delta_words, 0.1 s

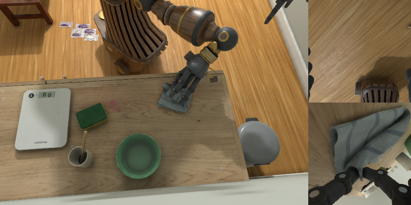R 89 682 341, -66 62 -43, 3 -55 -83, 1, tips 0 -9 145, 23 78 145, 0 9 146, -23 78 145. L 581 723 759, 0 100 0, -65 0 -76, 126, tips 0 76 145, 23 -74 147, 0 -74 147, -23 -74 147. Camera 713, 2 93 38, 100 -2 0

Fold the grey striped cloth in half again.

R left 1 away 2 close 1t500509496i500502499m500486494r500502499 L right 0
